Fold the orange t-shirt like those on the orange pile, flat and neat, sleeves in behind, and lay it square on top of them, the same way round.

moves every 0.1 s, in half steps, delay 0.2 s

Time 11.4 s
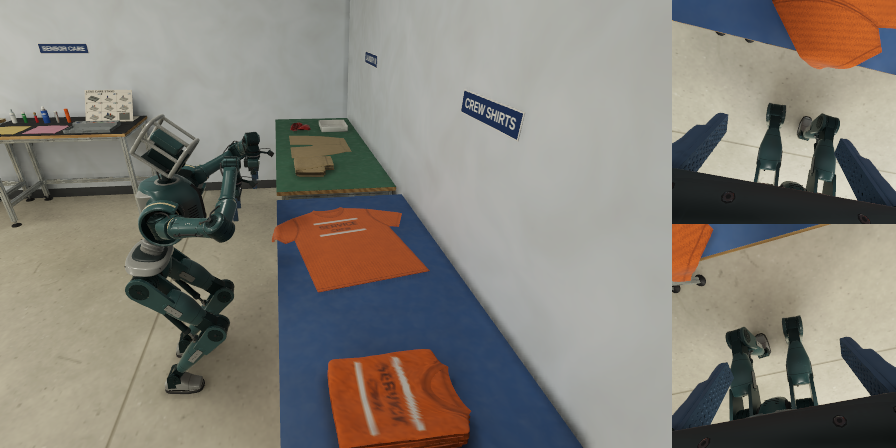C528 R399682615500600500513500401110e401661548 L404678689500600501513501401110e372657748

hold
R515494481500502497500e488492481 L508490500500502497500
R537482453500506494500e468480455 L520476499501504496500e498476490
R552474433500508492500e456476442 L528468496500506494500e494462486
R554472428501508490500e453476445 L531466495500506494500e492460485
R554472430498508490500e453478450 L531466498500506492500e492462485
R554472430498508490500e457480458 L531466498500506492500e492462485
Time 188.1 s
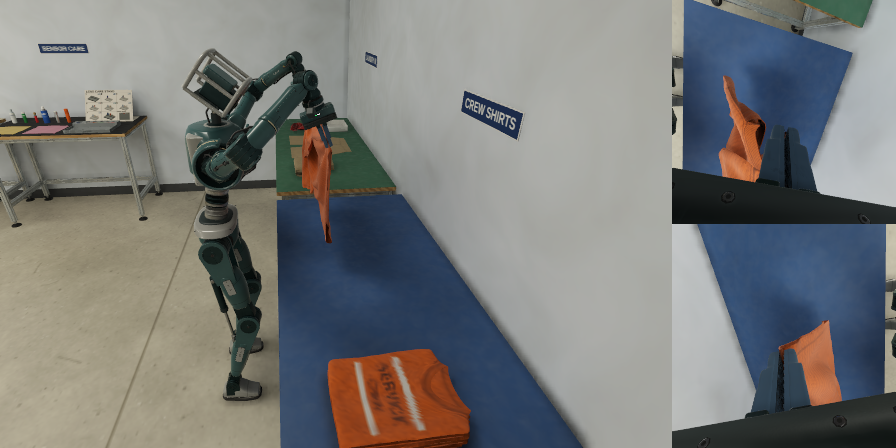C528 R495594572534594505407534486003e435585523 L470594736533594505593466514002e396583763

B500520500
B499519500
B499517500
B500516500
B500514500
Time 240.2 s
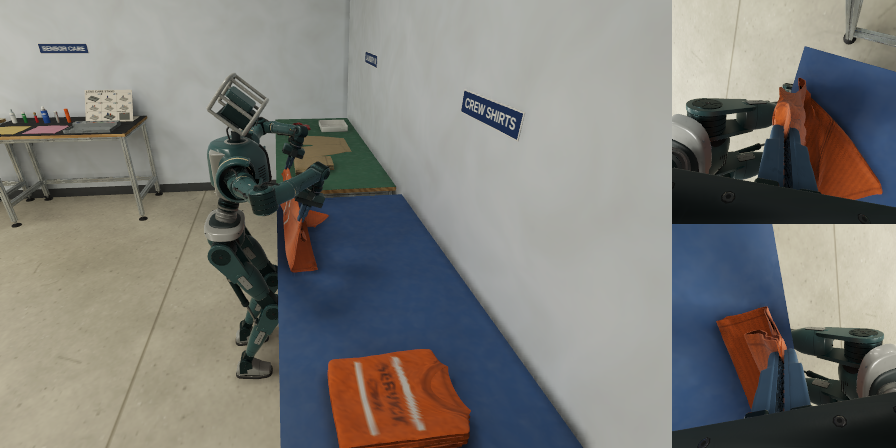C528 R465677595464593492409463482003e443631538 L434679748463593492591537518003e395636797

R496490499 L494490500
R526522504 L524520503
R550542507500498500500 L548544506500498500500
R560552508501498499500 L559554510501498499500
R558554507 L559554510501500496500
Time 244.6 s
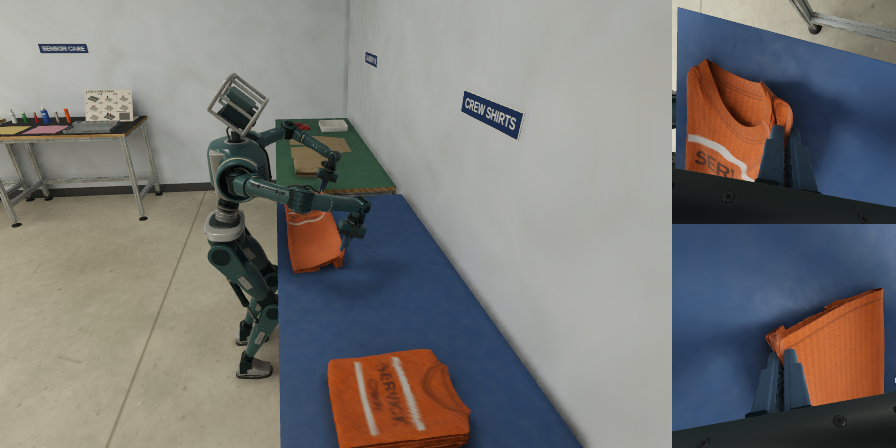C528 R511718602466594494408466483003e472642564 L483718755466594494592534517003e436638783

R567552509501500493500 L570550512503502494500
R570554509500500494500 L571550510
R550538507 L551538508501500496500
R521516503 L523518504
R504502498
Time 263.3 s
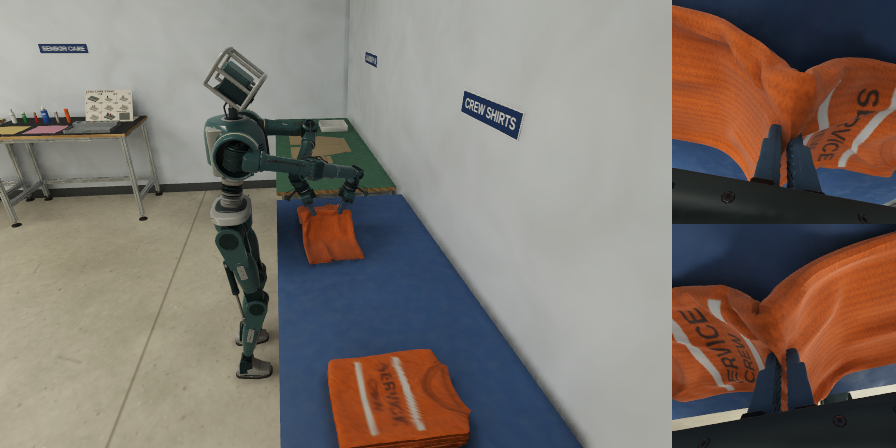C528 R506711678465593494518500402008e479636628 L476711673535593507483500598008e468623735

hold
hold
hold
hold
R500472500 L500470500
R500442500 L500442500
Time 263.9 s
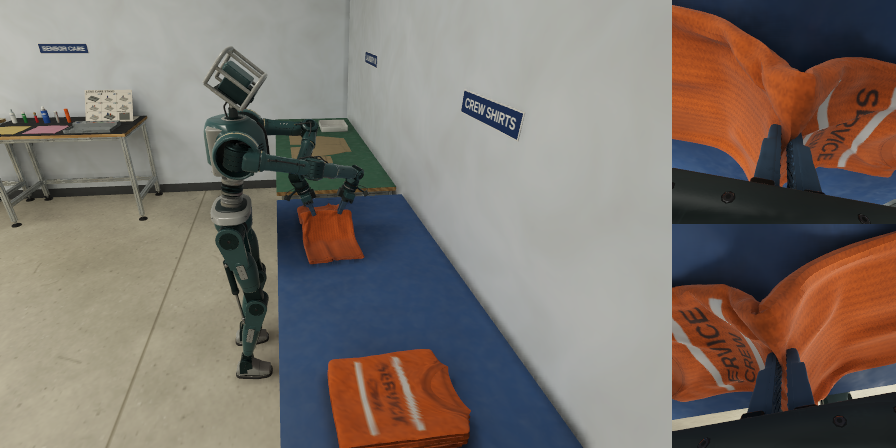C528 R506711678465593494518500402008e479636628 L476711673535593506483500598008e468623735

R500430500 L500430500
R500432500 L500432500
R501432501 L500432500499500499500e495452512
R500432500499500501500 L500432500
R500432500 L500430500
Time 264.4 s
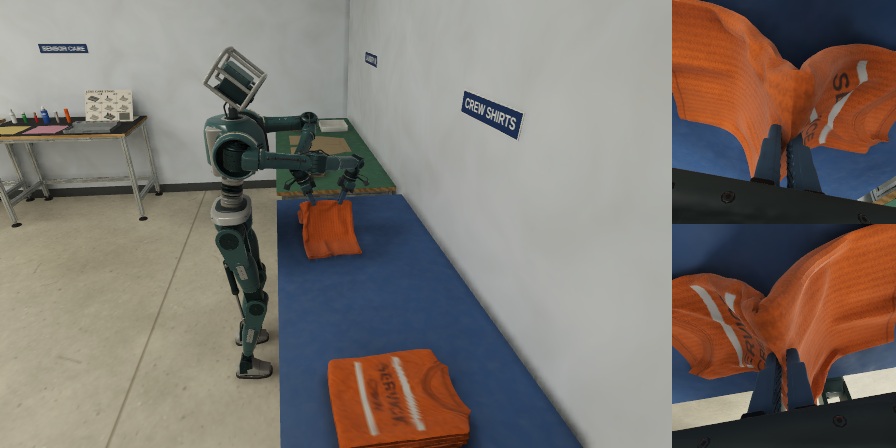C528 R506695679465593494518500402008e482628624 L476696673535593506483500598008e467615738

R501430501 L501430499
R501432501 L500432500
R500430500 L500432500
R499432499 L500432500e488456508
R497432500 L499432499
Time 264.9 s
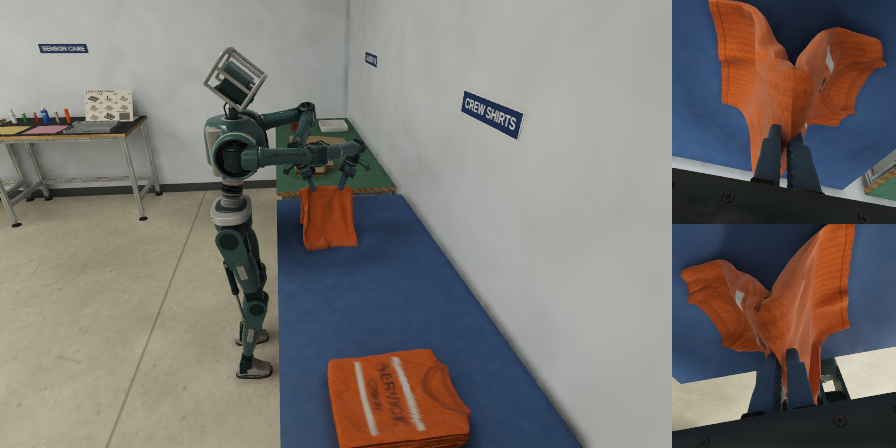C528 R507677679465593494518500402008e483619621 L476677673536593506483501598008e465604741

R497430500 L497430500
R497430500 L496430502
R497430500 L497430500
R496432499 L496432499
R496432499 L496432499
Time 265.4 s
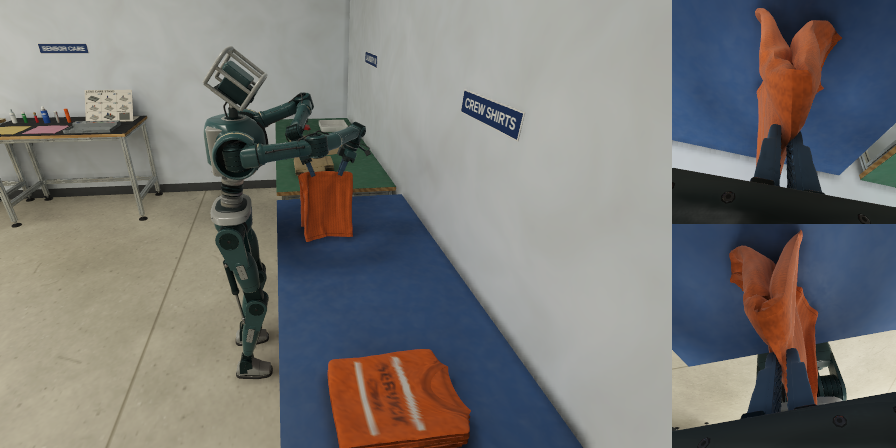C528 R506658679465593493518500402008e483609620 L475659673536593506483500599008e461593744

R497430500 L496430499
R497432500e489456512 L497430500
R496436502e485450511 L497436500
R497460500e489468506 L497460500
R500486500
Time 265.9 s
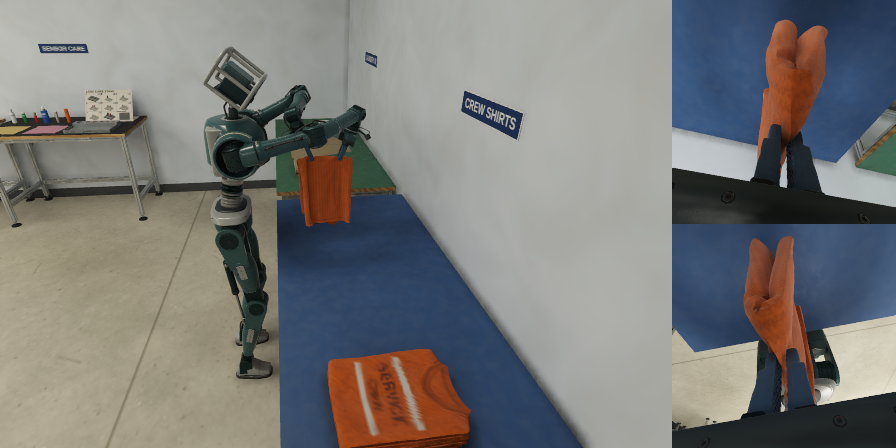C528 R505640678465593493518500402008e481600622 L474640673536593506483500599008e457585745

L501500499
hold
hold
hold
hold
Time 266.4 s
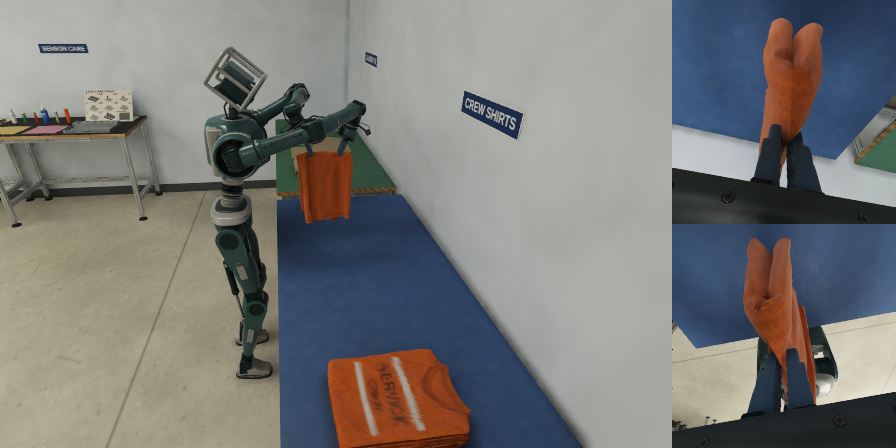C528 R505637678464593493518500402008e480596623 L474637673536593506483500598008e456582745

hold
hold
hold
hold
hold
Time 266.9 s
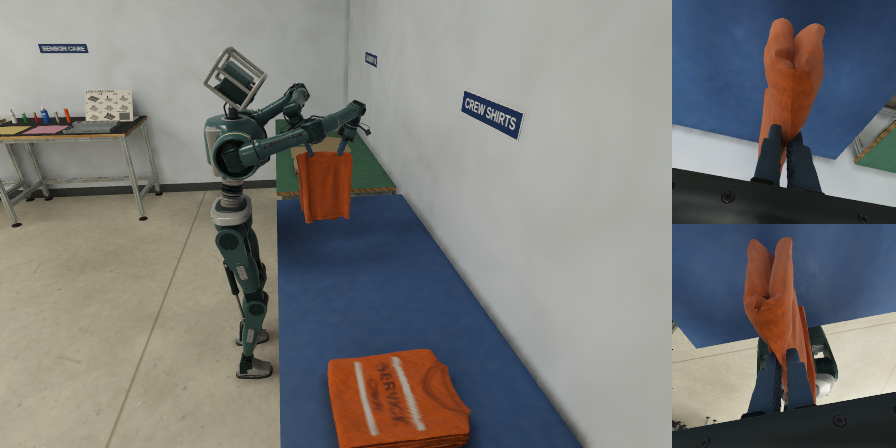C528 R505637679464593493518500402008e480596623 L474637673536593506483500598008e456582745

hold
hold
hold
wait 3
R503500500501500496500 L497500500497500506500
R503500500502500489500 L496500499498500511500
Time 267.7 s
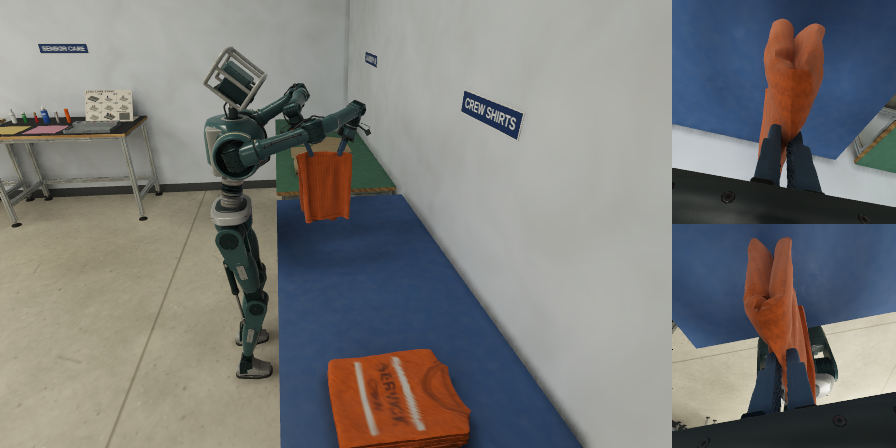C528 R505637679464593493518500402008e480596623 L474637673536593506483500599008e456582745

R504500501502500486500 L496500499496500513500
R504500501502500489500 L496500499498500511500
R503500500501500493500 L497500500499500507500
hold
hold
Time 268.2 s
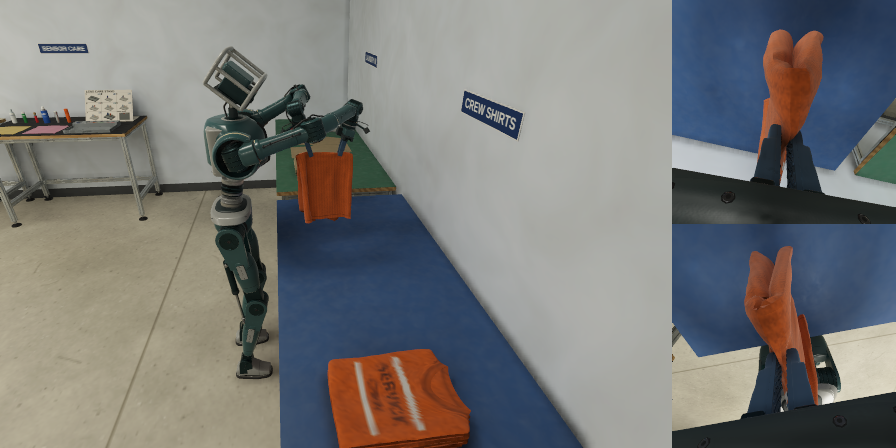C528 R505637679472596495518500402008e480594620 L473637673528596504483501599008e457584746

hold
hold
hold
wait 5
R503492500502500491500 L501502501501500493500
R504484501505500483500 L504504501503500484500
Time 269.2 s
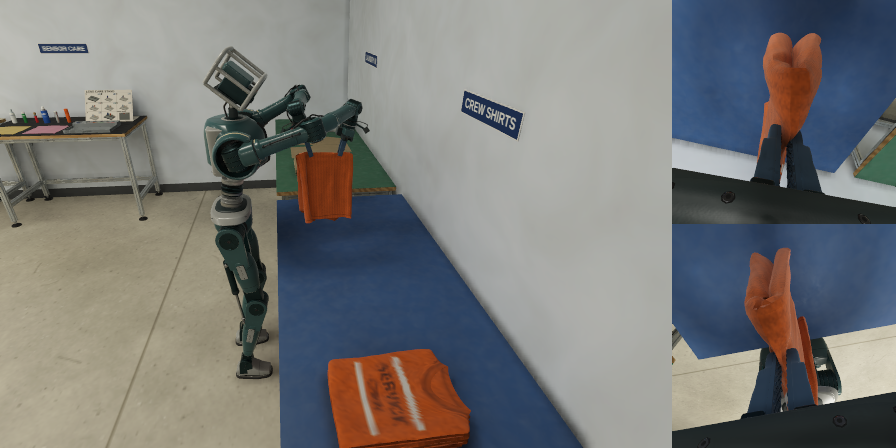C528 R505637679473596495518500402008e480594619 L473637673527596504483500598008e457584746

R504480501505500480500 L506504500503500481500e494482492
R504480501503500479500 L504504498503500481500
R504480501503500479500 L504504501505500480500
R504482501503500481500 L504504501503500481500
R503488500502500489500 L501502501502500489500
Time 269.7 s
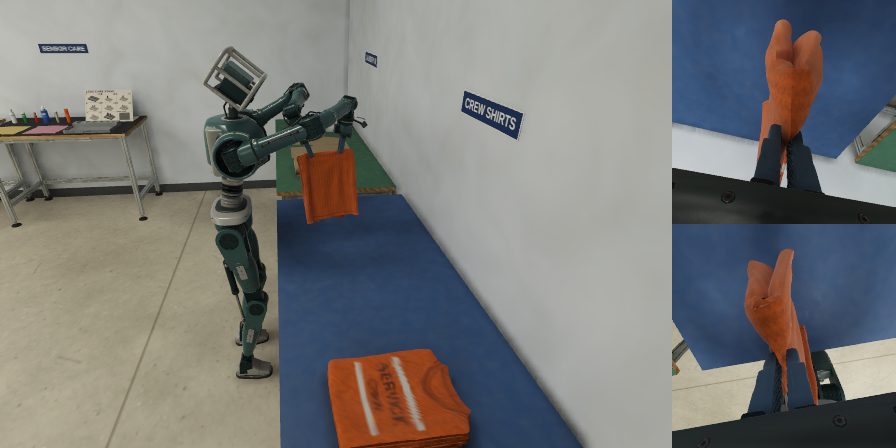C528 R506634679486599497518500402008e479589615 L474638673539592506483500598008e456581745

R503494500501500496500 L500500500
hold
R501500501
hold
hold
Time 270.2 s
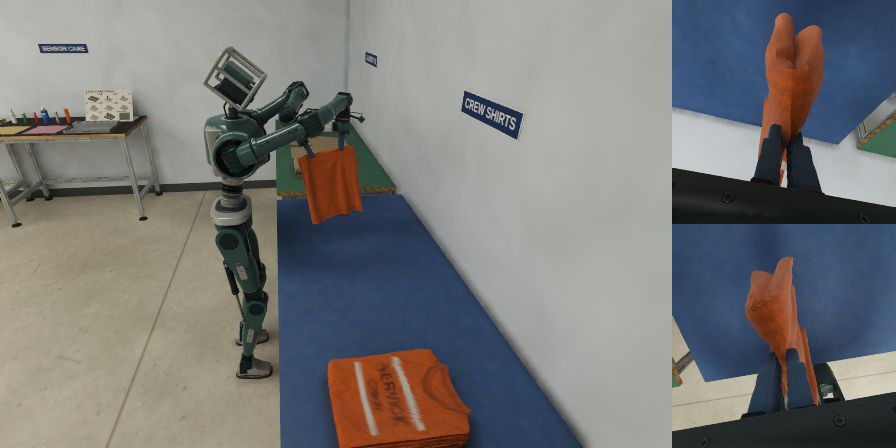C528 R507631679495600499518500402008e478587612 L475639673547588508483500598008e455580743

hold
hold
hold
hold
hold
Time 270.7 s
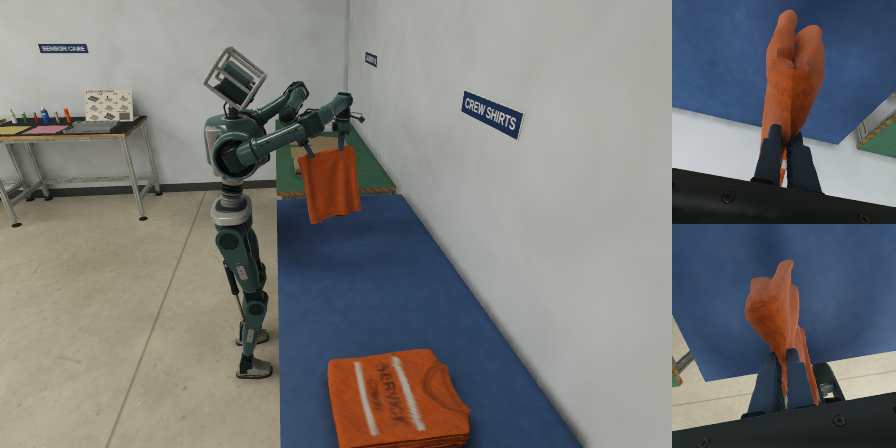C528 R507631679495600499518500402007e478587612 L475639673547588508483500598008e455580743

hold
hold
hold
hold
hold
hold
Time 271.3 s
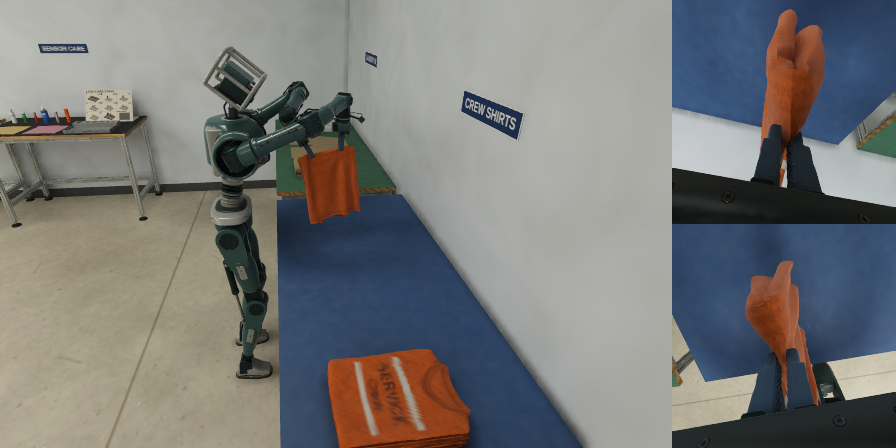C528 R507631679495600499518500402007e478587612 L475639673547588508483500598008e455580743

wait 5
R500502500499500504500 L497496500499500504500
R499504499499500510500 L496492499496500510500
R499506499498500511500 L496490499496500513500
R500504500498500511500 L496492499498500514500
R499504501498500511500 L494492500498500514500
R497504500496500513500 L494490500498500511500
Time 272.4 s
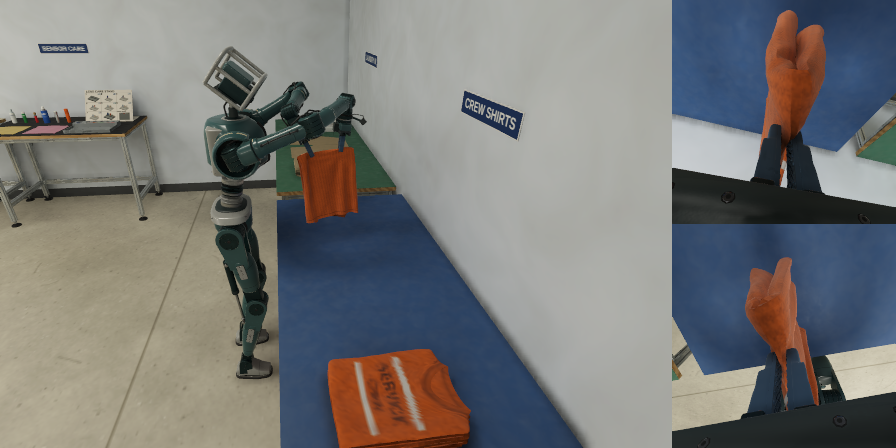C528 R506632679489599498518500402007e479588614 L475637673542590507483501598008e455581745

R497506500496500513500 L496490499498500511500
R499504499498500511500 L496492499498500511500
L496494499498500509500
R500500500
R499500501500500500500
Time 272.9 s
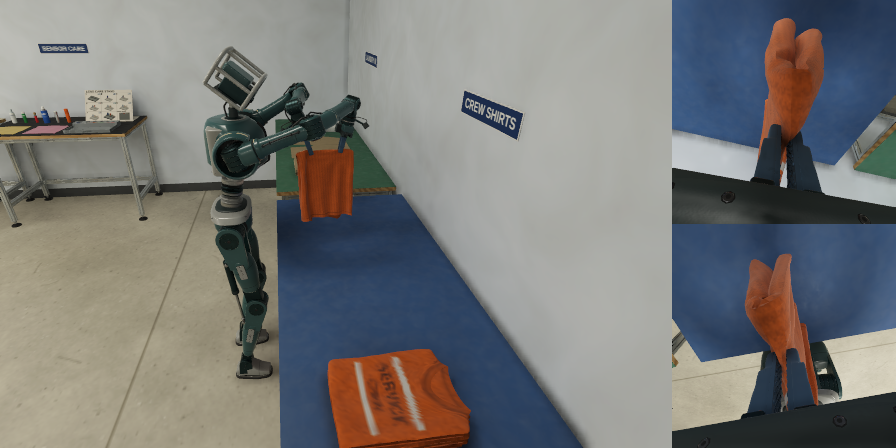C528 R506633679477597496518500402007e479591618 L474635673531595505482501598008e456582746

hold
L500500500
hold
hold
hold
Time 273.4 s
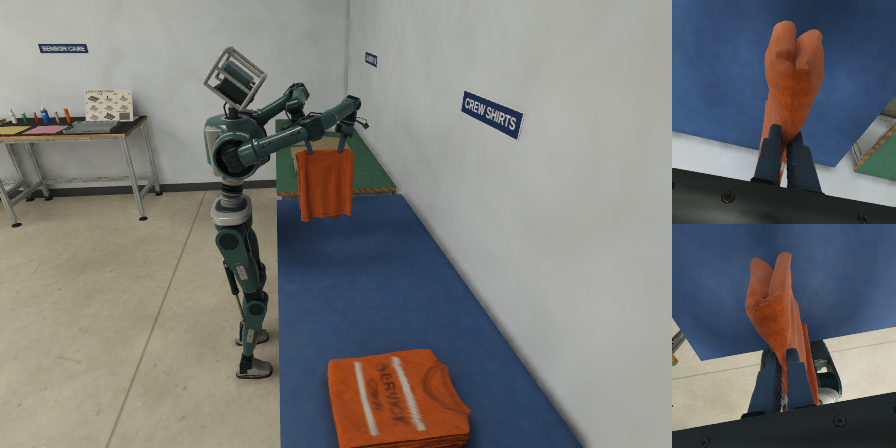C528 R505633679477597496518500402007e479592618 L473635673530595505483501598008e456582746

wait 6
R501500499500502500500 L499500501501502501500
R503498494503512500500 L500498506503512500500
R505498488503522500500 L501498511503520500500
R506496487503526500500 L499496516504526501500
R505496486503526500500 L501496517504528501500
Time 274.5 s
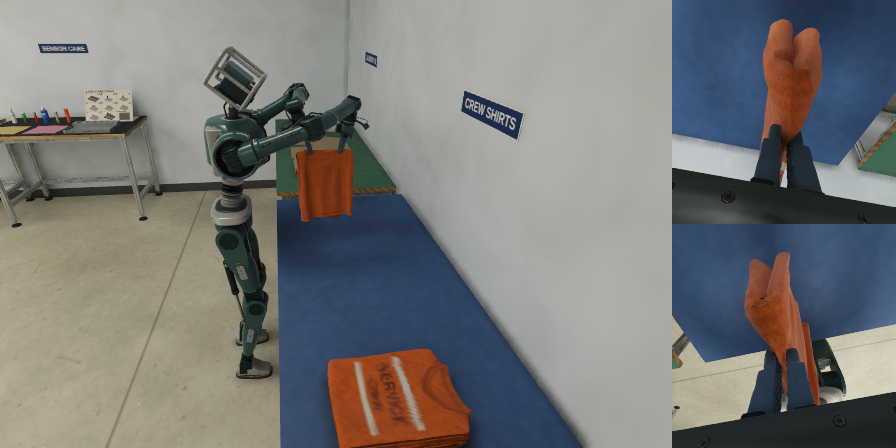C528 R506633678476597498512501401007e479592617 L474635674531595504488500599008e455582747

R504496487506526500500 L502496518504526501500
R504496487506528500500 L504496517503526500500
R502494486504528498500e497490465 L504496514504526498500
R502494486504526498500e495486466 L504498517504528498500
R502496486504526498500e497492465 L504498517506528500500
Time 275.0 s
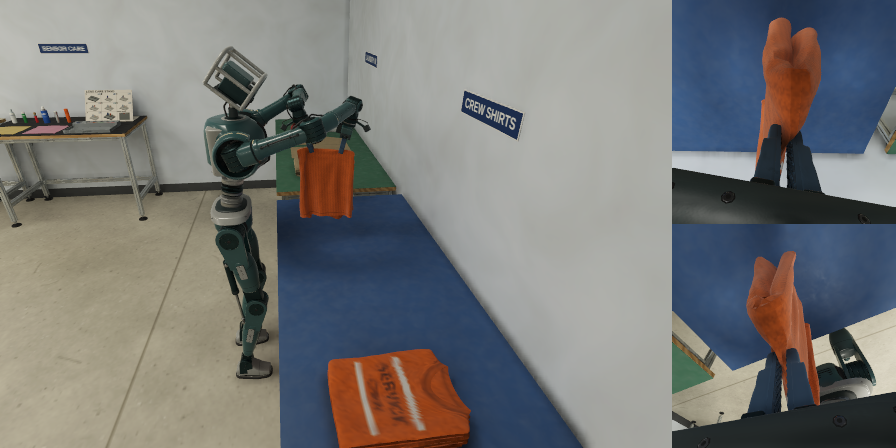C528 R507633674477597507488504401007e480591609 L475634678531595500513496599008e454585753

R501496487504528498500 L507496517506526500500
R499496486504528498500 L508496515504526498500
R501496484504526498500 L508496515504526498500
R499496486504526498500 L508496515504526498500
R498496487504528498500 L511496515504526498500
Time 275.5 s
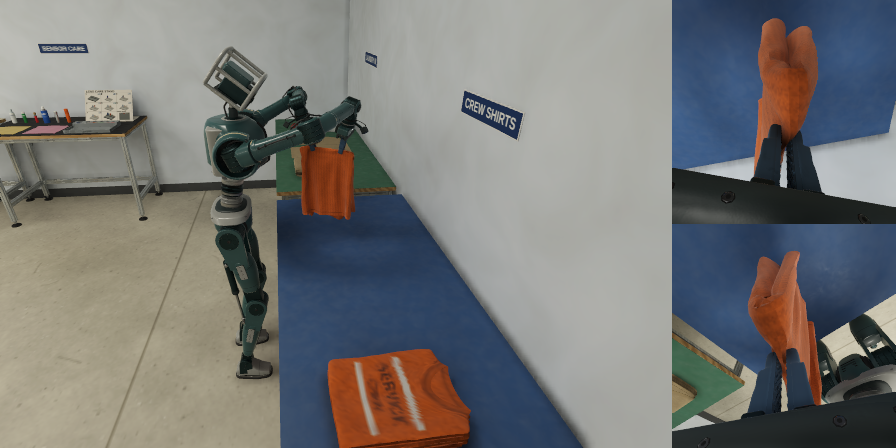C528 R507632671481597516464508407007e479589599 L476633682532595496537492593008e452588759

R496494486504528498500 L511496515504526498500
R496494486503526497500 L511496515504526498500
R498496487503526497500 L511496512504526498500
R497496489503528497500 L512496513503526497500
R495496488503528497500 L513496512503526497500
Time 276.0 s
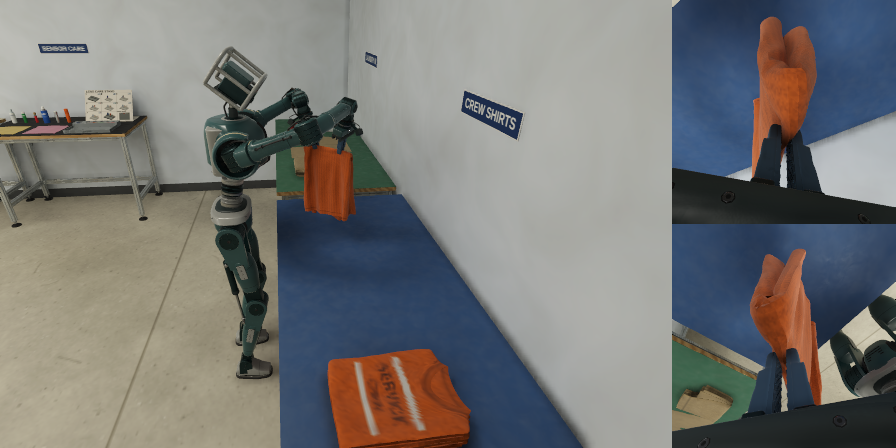C528 R506631667488597523443512419007e477588590 L479632686532594492558488580008e450591764

R495496488503526497500 L513496512503526497500
R495496488503526497500e484484475 L515498511503526497500
R494494489503526497500 L515498511503526497500
R492494491503528497500 L515496511503526497500
R492496491501528496500 L515494511503526497500
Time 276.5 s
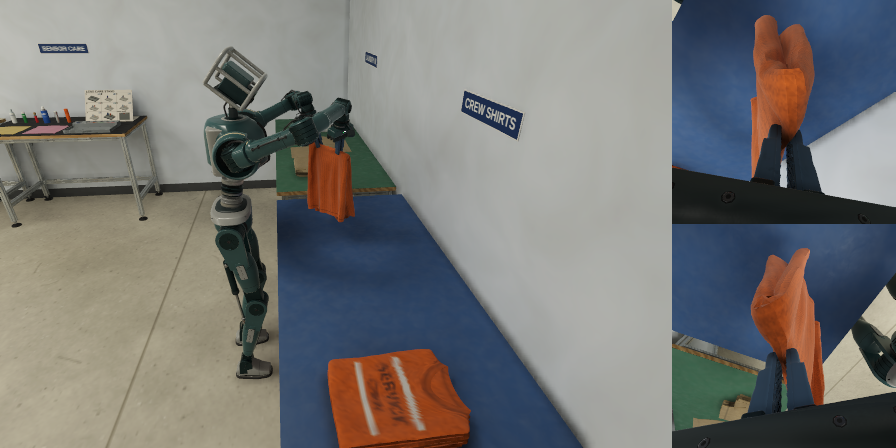C528 R504630664496596528425516436007e474586583 L483631689532594486575484564008e448595768

R492496491501526496500 L516496509503526497500e492502509
R492496491501526496500 L517498508504526496500e493504510
R491496492503526497500 L517496508504526496500
R491496492501526496500 L517496508503528497500
R490496493501526496500 L519496506501528496500
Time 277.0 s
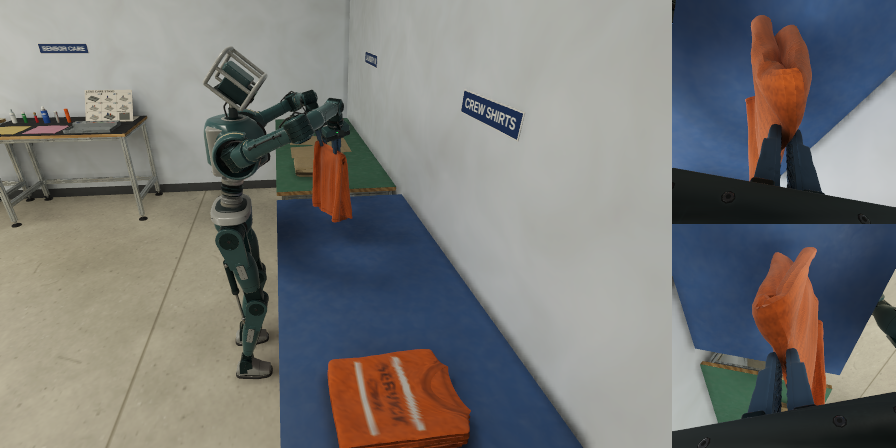C528 R502629662507595529412519457007e470582578 L488630691531593481588480543007e446597771

R490496493501526496500 L519496506501526496500
R490494493501528496500 L517496505501526496500
R490494493500526497500 L517496502501524496500
R493498496500516497500 L511498502500514497500
hold
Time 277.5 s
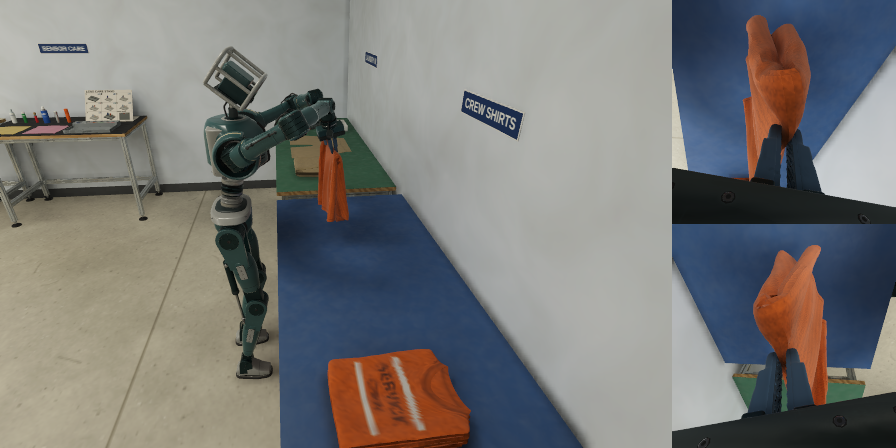C528 R499628661518594528405524480007e466578575 L492629692528592474595476519007e446600772

hold
L499500501503500500500
hold
hold
L500498500500500500500
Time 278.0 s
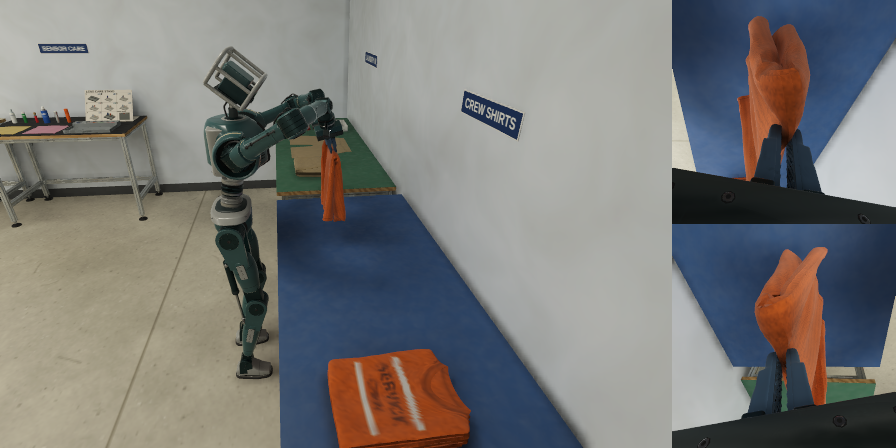C528 R499628661520594527404524484007e465577574 L493629693528592473596476515007e446601772

hold
hold
hold
hold
hold
